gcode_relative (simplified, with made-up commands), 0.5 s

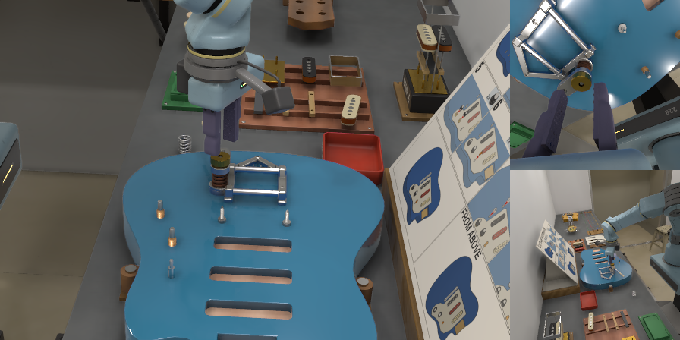R 478 -7 118, 0 0 -100, -47 -88 0, 31. Base. Camera 525 -871 583, 0 87 -50, 100 2 4

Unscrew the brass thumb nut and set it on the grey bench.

G91 G1 X-0.9 Y2.4 Z-19.5
